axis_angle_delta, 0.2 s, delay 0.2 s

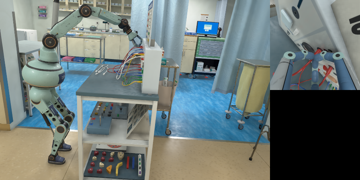R 716 215 1101, 66 -2 -75, 34 -88 33, 1, tips 0 -10 133, 4 2 129, -9 6 134. Base. Camera 658 -1708 1336, 2 94 -33, 100 0 7

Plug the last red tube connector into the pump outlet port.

position: 0.9 -0.1 -0.1; rotation: -0.17 -0.99 0.00 1.4; gripper: 0.0; thumb: 0.0 1.1 -0.8; index: -0.8 -0.5 -0.6; middle: 1.4 -0.9 -1.2
base: 0.0 0.0 0.0
